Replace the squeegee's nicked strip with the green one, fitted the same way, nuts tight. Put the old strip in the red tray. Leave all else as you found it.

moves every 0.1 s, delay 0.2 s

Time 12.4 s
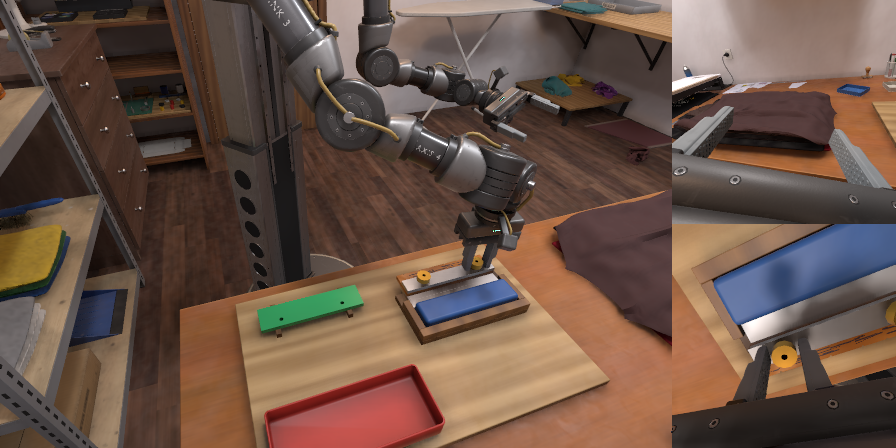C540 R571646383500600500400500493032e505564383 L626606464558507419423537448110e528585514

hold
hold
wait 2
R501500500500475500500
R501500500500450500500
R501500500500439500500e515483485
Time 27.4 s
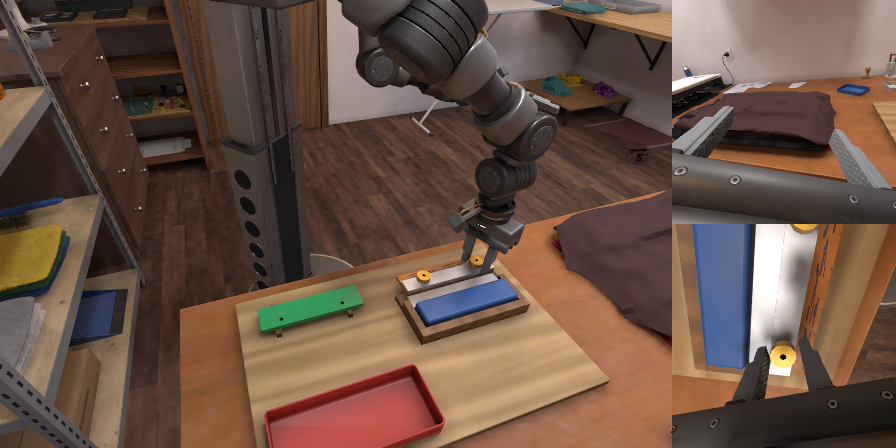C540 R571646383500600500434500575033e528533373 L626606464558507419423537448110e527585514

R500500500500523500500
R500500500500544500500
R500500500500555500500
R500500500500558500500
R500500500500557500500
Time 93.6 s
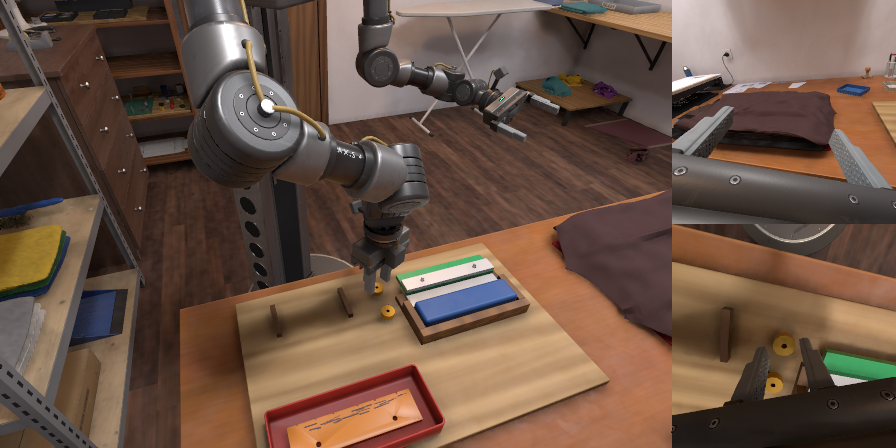C540 R520652374500600500573500568036e475553343 L626606464558507419423537448110e527585514

R501507500
R500504500500500500478
hold
hold
hold
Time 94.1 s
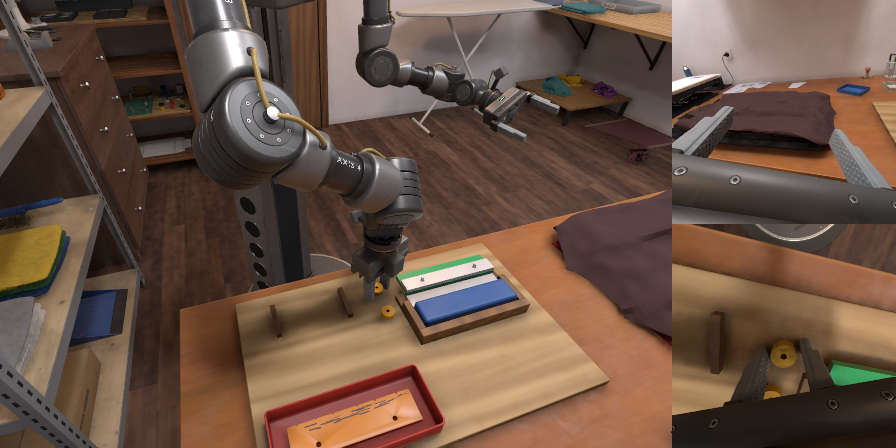C540 R520656374500600500573500568028e475554345 L626606464558507419423537448110e527585514

hold
hold
R500484500500481500500
R501468501500461500500
R506460501500448500500
R511462502500443501500
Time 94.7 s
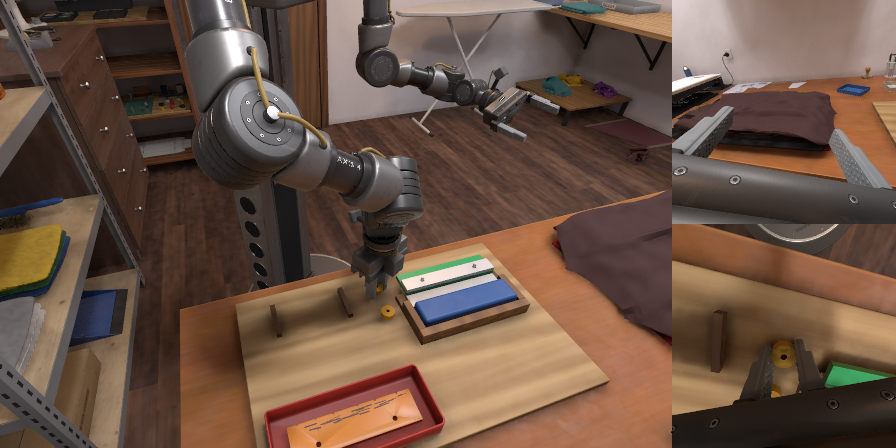C540 R520652374500600500559500581024e477550342 L626606464558507419423537448110e527585514

R527469504500439501500
R542481508500439501500
R556491510500440500500
R564497512500442500500
R568499513500442500500e562481537
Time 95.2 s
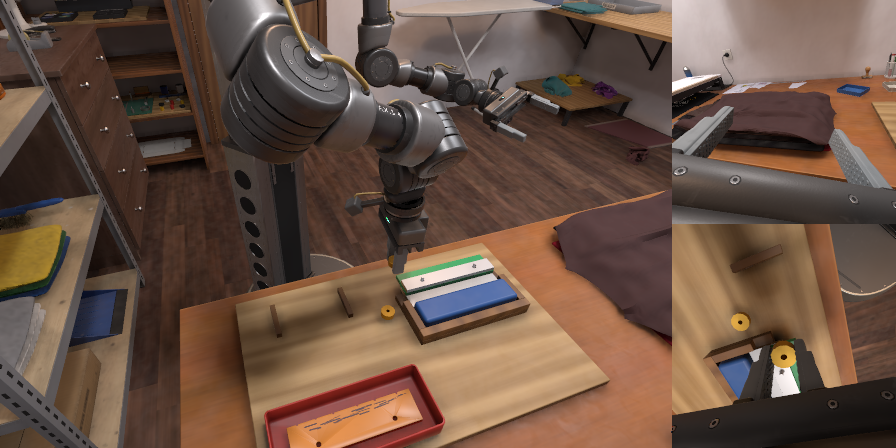C540 R534637377500600500459500591024e496539342 L626606464558507419423537448110e527585514

R566499513500444500500
R560499511500449499500
R548499509500458499500
R528499505500475499500
R509499501500491499500
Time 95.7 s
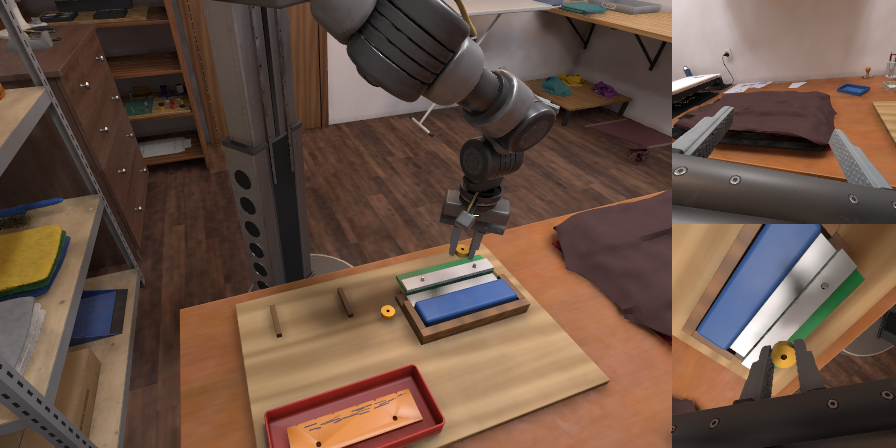C540 R569636383499600500400499509024e524530364 L626606464558507419423537448110e527585514

hold
hold
hold
hold
R499509501
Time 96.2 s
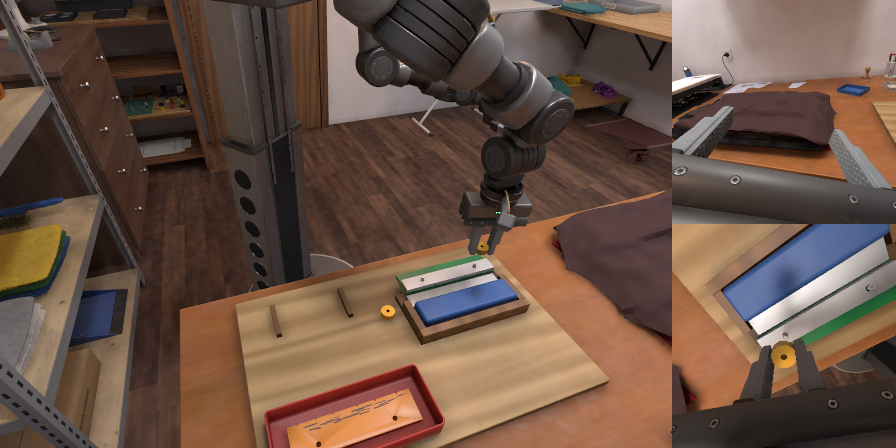C540 R571636383500600500400500501024e526530366 L626606464558507419423537448110e527585514

R498517501
R498518501
R500514500
R500510500
R500507500
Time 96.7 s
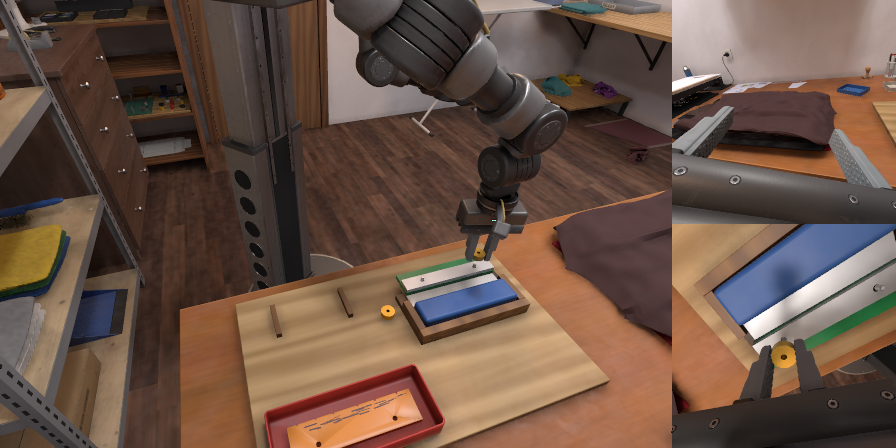C540 R571643384500600500400500501024e526534370 L626606464558507419423537448110e527585514

R500505500
R500504500
R500503500
R500502500
hold
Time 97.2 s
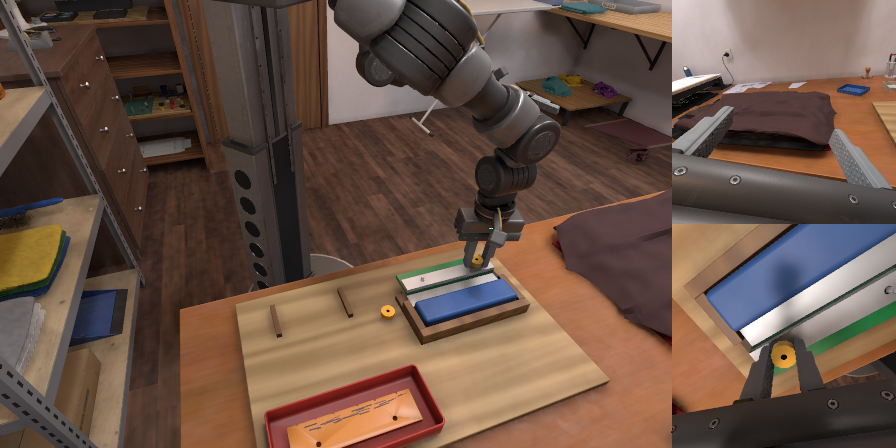C540 R571646384500600500400500501024e526536372 L626606464558507419423537448110e527585514

hold
hold
R500501500500525500500
R500501500500550500500
R500501500500561500500
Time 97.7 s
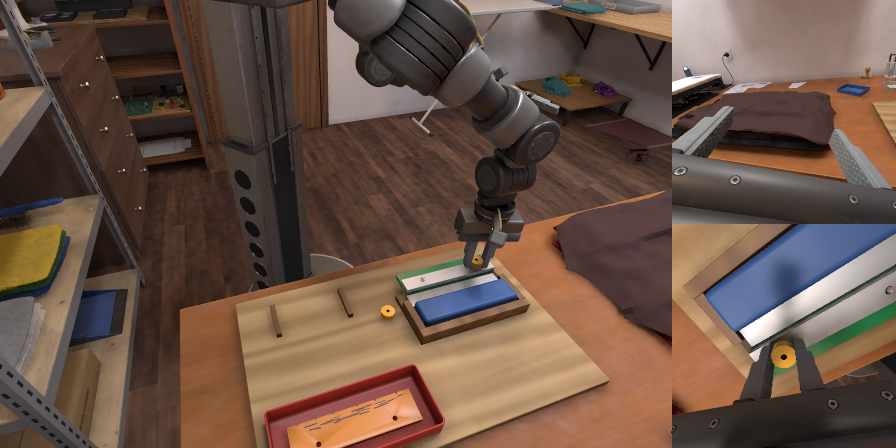C540 R571646384500600500401500513024e525537372 L626606464558507419423537448110e527585514

R500501500500562500500
R500501500500563500500
R500501500500563500500
R500501500500563500500
R500501500500562500500
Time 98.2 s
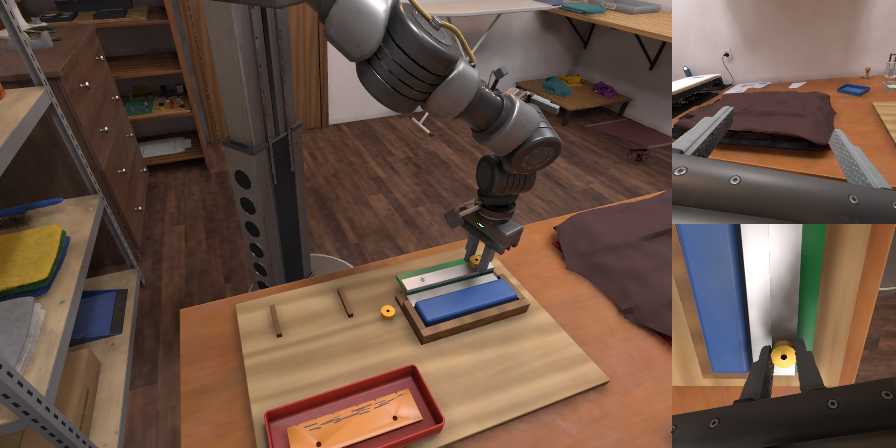C540 R571646384500600500479500598024e521543373 L626606464558507419423537448110e527585514

R500501500500563500500
R500501500500563500500
R500501500500562500500
R500501500500562500500
R500501500500562500500
